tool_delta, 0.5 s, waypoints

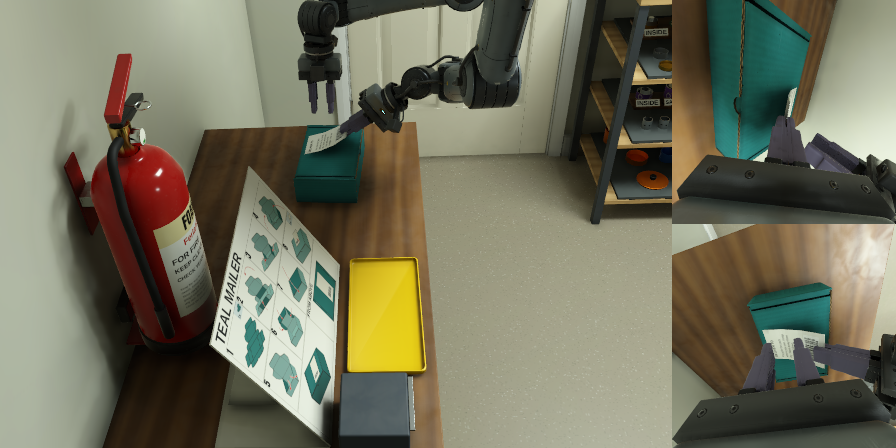R -91 874 1436, -2 99 -17, 99 0 -12, 28. L -37 908 1388, -81 58 9, -58 -81 6, 0. Base. Camera 1025, -4 65 76, 100 7 0

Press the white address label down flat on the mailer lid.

R455499571500500499500 L500475510500500500499 B500500500
